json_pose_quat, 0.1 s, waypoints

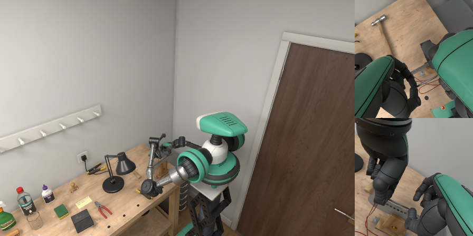R 406 58 257, 17 17 -97, 98 2 18, 6, tips 18 31 107, 18 62 108, 6 43 74, -10 41 66, -21 39 59. L 398 114 241, -43 -21 -88, -90 1 44, 0, tips 18 -39 106, 19 -51 108, 7 -45 63, -10 -42 56, -22 -42 51. Base. Camera -566 968 1406, 58 -62 -52, -72 -70 3
{"right": {"position": [0.406, 0.058, 0.257], "rotation": [0.001, 0.688, 0.716, 0.122], "gripper": 0.006, "thumb": [0.018, 0.031, 0.107], "index": [0.018, 0.062, 0.108], "middle": [0.006, 0.043, 0.074], "ring": [-0.010, 0.041, 0.066], "little": [-0.021, 0.039, 0.059]}, "left": {"position": [0.398, 0.114, 0.241], "rotation": [0.232, 0.697, -0.673, -0.085], "gripper": 0.000, "thumb": [0.018, -0.039, 0.106], "index": [0.019, -0.051, 0.108], "middle": [0.007, -0.045, 0.063], "ring": [-0.010, -0.042, 0.056], "little": [-0.022, -0.042, 0.051]}, "base": [0.000, 0.000, 0.000]}

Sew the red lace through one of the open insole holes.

{"right": {"position": [0.429, 0.051, 0.258], "rotation": [-0.010, 0.624, 0.771, 0.123], "gripper": 0.007, "ring": [-0.010, 0.041, 0.065]}, "left": {"position": [0.389, 0.130, 0.235], "rotation": [0.283, 0.729, -0.620, -0.068], "thumb": [0.019, -0.053, 0.096], "index": [0.022, -0.037, 0.097], "ring": [-0.009, -0.041, 0.057], "little": [-0.021, -0.042, 0.051]}}
